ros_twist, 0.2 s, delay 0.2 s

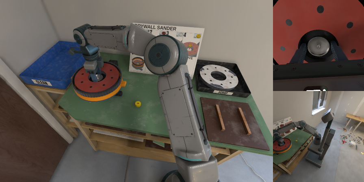R 481 435 123, 0 1 -100, 100 9 0, 61. Base. Head 8 48. Camera 1 161 592, 66 9 -75, 14 -99 0

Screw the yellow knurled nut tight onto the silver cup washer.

twist: {linear: {x: -0.005, y: -0.008, z: 0.116}, angular: {x: 0.00, y: 0.00, z: 0.00}}
gripper: {position: 0.061}
cmd_vel: {linear: {x: 0.000, y: 0.000}, angular: {z: 0.00}}
head: {pan: 0.00, tilt: 0.00}
